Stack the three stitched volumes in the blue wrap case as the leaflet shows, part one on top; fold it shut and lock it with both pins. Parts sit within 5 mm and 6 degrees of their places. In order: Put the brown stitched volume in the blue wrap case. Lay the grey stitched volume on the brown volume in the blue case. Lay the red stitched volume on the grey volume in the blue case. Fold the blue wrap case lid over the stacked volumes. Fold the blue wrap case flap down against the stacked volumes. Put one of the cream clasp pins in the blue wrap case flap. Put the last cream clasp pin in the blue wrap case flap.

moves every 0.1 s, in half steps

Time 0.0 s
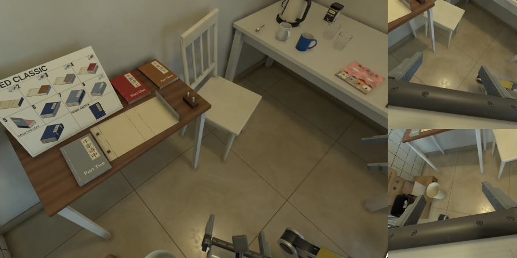C556 R646638327426564522544522587110e742647332 L539636275523562575595502470110e535654184

hold
R500496500 L500496500
R500484500e500484500 L500484500e500484500
R500470500e502468496 L500470500e501468498
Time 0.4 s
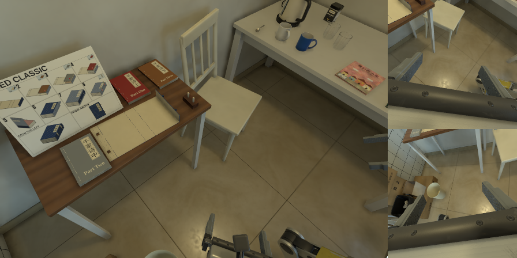C556 R646637328426564522544522587110e742645332 L539635275523562575595502470110e534653184

R500458500e499458502 L500456500e499458502
R500448500e489456512 L500448500e498456508
R500448500e490454511 L500450500e497454505
R500454500e495456504 L500454500e499456502
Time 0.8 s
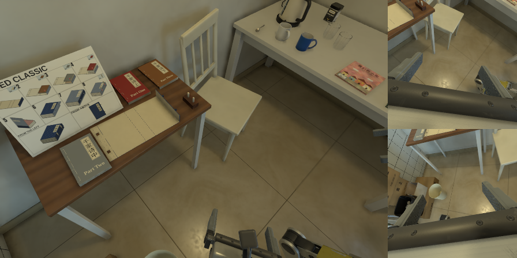C556 R646625328426564522544522587110e741636334 L539623275523562575595502470110e534643185

R500460500e500458500 L500458500e500458500
R500460500e501458498 L500460500e501458498
R500460500e504456497 L500460500e502458496
R500456500e504456497 L500458500e501456498
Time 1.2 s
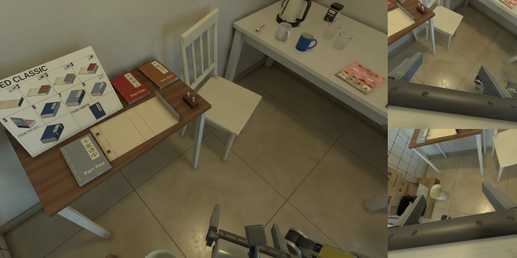C556 R646616328426564522544522587110e741627334 L539614275523562575595502470110e534634185

R500458500e505454496 L500458500e501456498
R500466500e512456486 L500466500e502458492
R500482500e511472488 L500480500e502474492
Re505492494
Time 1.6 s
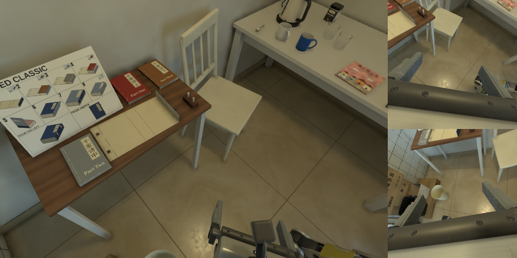C556 R646610327426564522544522587110e743618331 L539608275523562575595502470110e535626184

R500498500
hold
hold
hold
L500500500 B501500500
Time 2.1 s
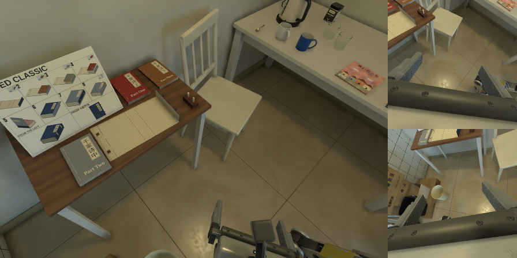C556 R646610327426564522544522587110e742618332 L539608275523562575595502470110e535626184

B506500500
B513500501
B521500501
B528500501
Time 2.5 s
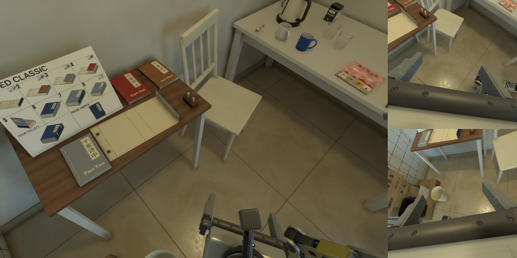C556 R641610332426563522544522587110e739618335 L535608279523562575595502470110e531626187

B534500502
B540500502
B546500502
B552500502
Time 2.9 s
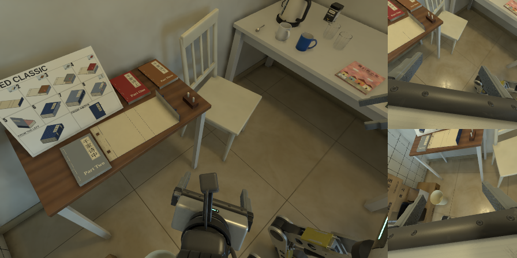C556 R628610345426563521544522587110e726618348 L521608292522562575596502470110e519626199

B557500503
B561500503
B564500503
B567501503
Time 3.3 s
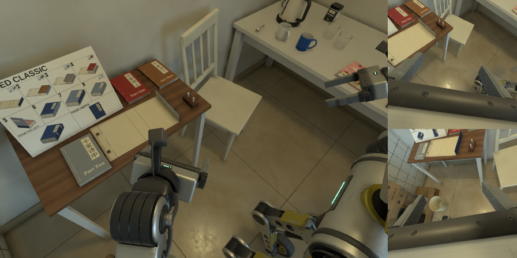C556 R608610364426564520543522588110e707618367 L502608310521562576596502471110e501626216

B569501504
B571500504
B572500504
B572500503
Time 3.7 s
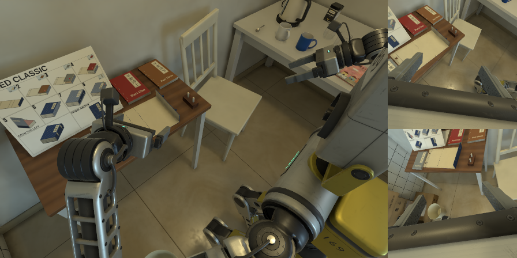C556 R588610383425564520542522588110e683618390 L482608327521562576596502472110e480626236

B571500503
B570500503
R500500500 B568500503
B564500503
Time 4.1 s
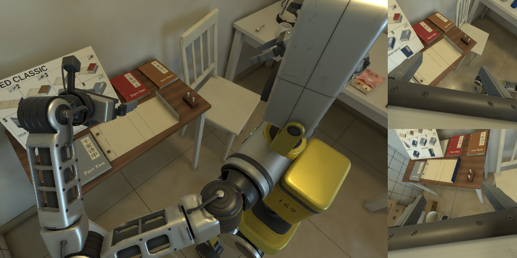C556 R564610404425564519541522588110e660618412 L459608348520562576596502473110e458626256

B561501503
B557501503
B552500503
B546500503
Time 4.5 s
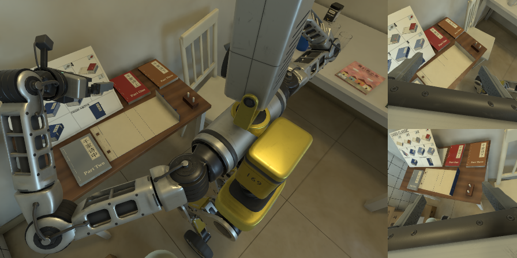C556 R543610423425564518540522589110e641618430 L439608365519562576597502474110e440626272

B541500502
B535500501
B528500501
B521500501
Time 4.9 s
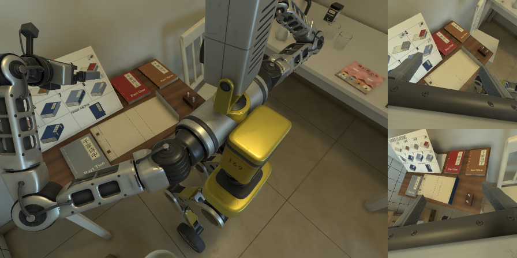C556 R532610433425564518540522589110e629618441 L428608375519562576597502475110e429626283

B513500501
B506500500
B502500493
B500500478
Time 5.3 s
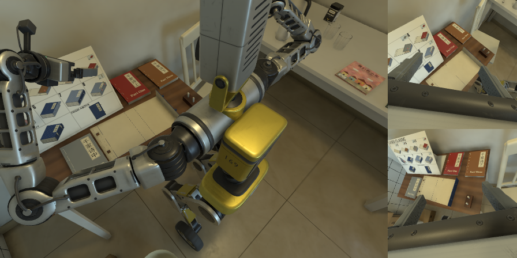C556 R532610434425564519541522588110e627618443 L427608378520562576596502473110e426626286

L501500503 B500500461
R502500501 B500500447
B500500441
R502500501 B500500443
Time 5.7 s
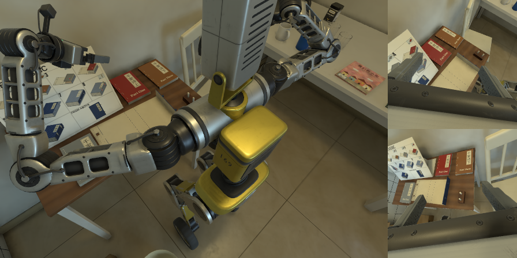C556 R547610435429564531555522581110e641618429 L434608396532562572591502458110e419626303

L500500500 B500500454
B501500470
R498500499 B501500488
R496500500 L497500496
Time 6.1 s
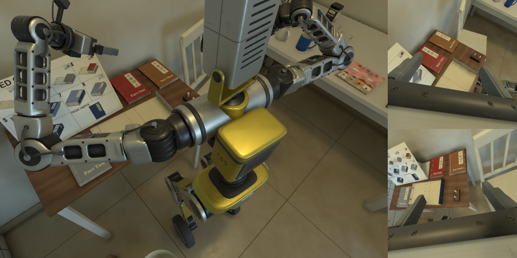C556 R553610435432563536561522576110e649618419 L438608404537562569587502451110e416626316

hold
hold
hold
hold
R496502503503496499460 L501504503498498499460
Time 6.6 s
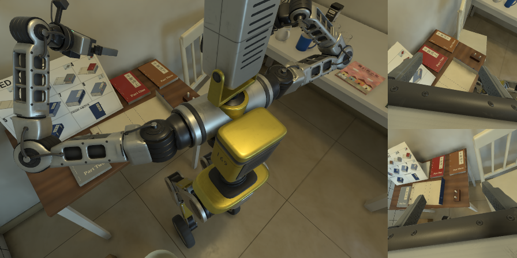C556 R553610435431563536560522577109e648618420 L438608404537562569588502452110e416626315

R477510520515480492460 L504526522496488494460
R456518538528462485460 L510548543493478487460
R444524548534452481482 L509560554489472486460
R443528550537452481500 L510562555488472485460
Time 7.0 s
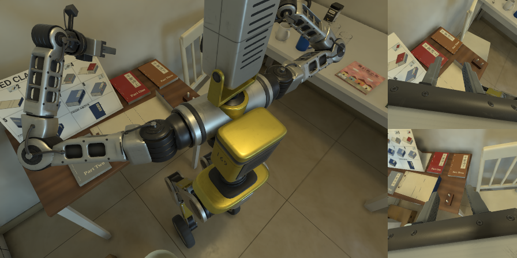C556 R543614443429565529537499593052e644618427 L440618413531563571594491467030e416628317

R441534551537452481500 L511562553488470483482
R438538551537452481500 L511562553490470484500
R437542553538452479500 L511562553490470484500
R436546555538452479500 L511564553488472485500
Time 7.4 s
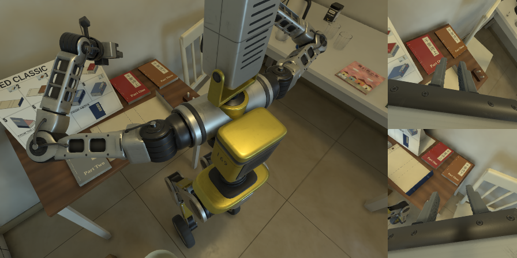C556 R530623454431569521499470595052e633620440 L442632424523566572597477490023e416632323

R434552554536452478500 L510564555488470485500
R434556554536452478500e432516546 L510564555488470483500
R433558556538452479500 L513564554490470484500
R433562556538452479500 L511564553490470484500
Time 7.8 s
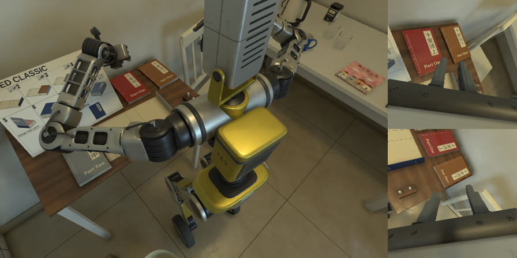C556 R516635466436575516460449577052e618624450 L445646436515570570593466514023e417637334

R434570554538454479500 L510566555488468483500
R433572553539454477500 L512566556488468483500
R433576551539454477500 L512566556488468485500
R433578551539454477500 L512568556488468485500
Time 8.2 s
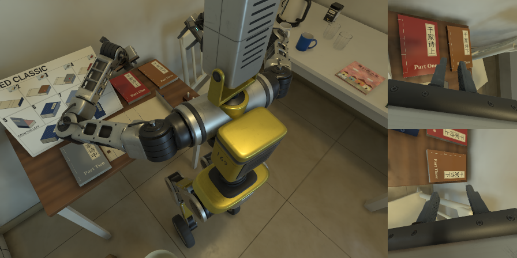C556 R501651477443581516430442541052e602629456 L447661449508575566582457539023e422643346

R436582551538454479500 L512568556488468483500
R438586547539454480500 L512568556488468483500
R440588543539454480500 L514570556488468483500
R442588543539454480500 L514570556488468483500
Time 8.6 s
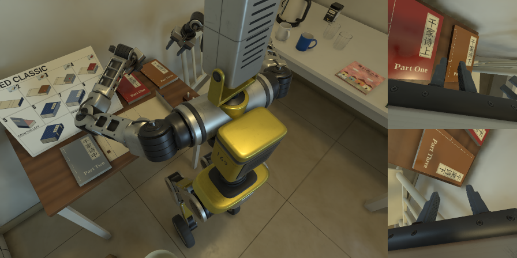C556 R488670487450584521414449498052e586634458 L450676461503580560564452560023e429648358

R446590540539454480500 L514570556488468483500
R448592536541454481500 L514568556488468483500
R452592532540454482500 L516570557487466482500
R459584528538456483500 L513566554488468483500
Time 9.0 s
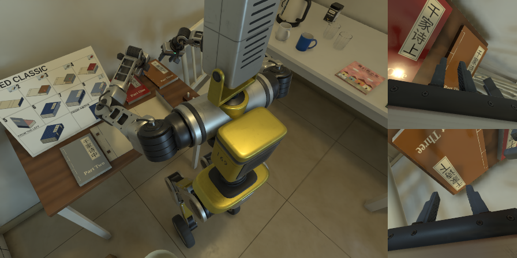C556 R477690494453584529416469455052e573639456 L453692473500585552540452578023e441651372

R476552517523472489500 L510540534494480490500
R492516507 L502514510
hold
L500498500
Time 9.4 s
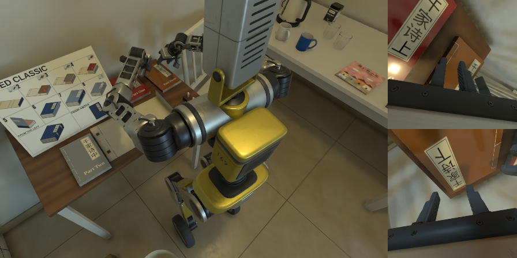C556 R475694495453583531420475446052e568641455 L454695476500586551534452581023e446652376

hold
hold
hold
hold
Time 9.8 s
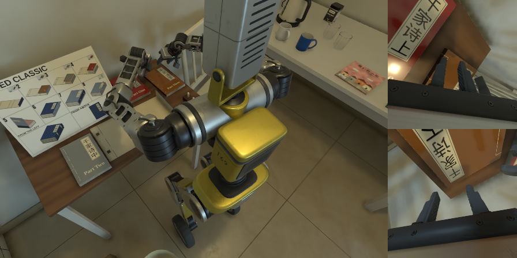C556 R475694495453583531419474447052e568641455 L454695476500586551534452581023e446652376

R518500473502500501500 L517500475
R535502448 L537500449
R545502438 L544500435
R541500442 L542500440
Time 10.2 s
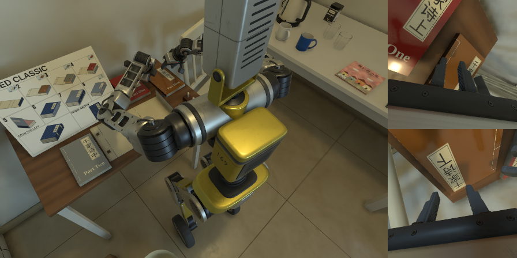C556 R482694485453582532420475446052e577642456 L461694466500586551534452581023e442656370

R525502464 L525502464498498499500
hold
L500500500
R500500500
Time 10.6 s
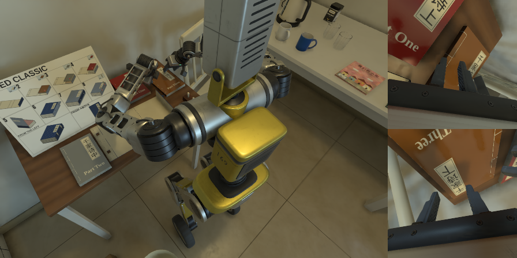C556 R484695482453582531419475446052e581642456 L464695463499586551533452581023e441657367

hold
R500502500 L500504500
R500518500500498500500 L500522500
R499534497 L503538499500502500500
